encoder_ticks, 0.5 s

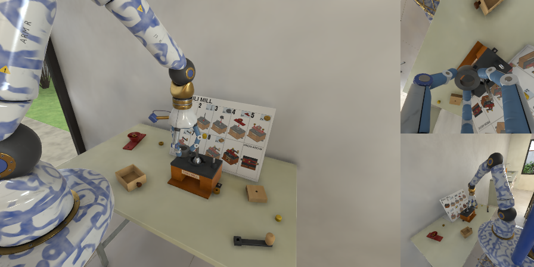R joints 22 19 4 117 -2 44 -27, 435 -121 194, -1 0 -100, 98 18 -1, 44, tips 0 -30 146, 26 15 146, -26 15 146. Torso joints 586. Base. Camera 7 -428 530, 77 43 -47, 50 -86 3
2293,2265,2096,3378,2025,2554,1745,44,0,-30,146,26,15,146,-26,15,146,586,0,0,2048

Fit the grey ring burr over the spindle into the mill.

2257,2359,2085,3152,2029,2683,1833,29,0,-15,141,7,5,138,-8,4,138,586,0,0,2048
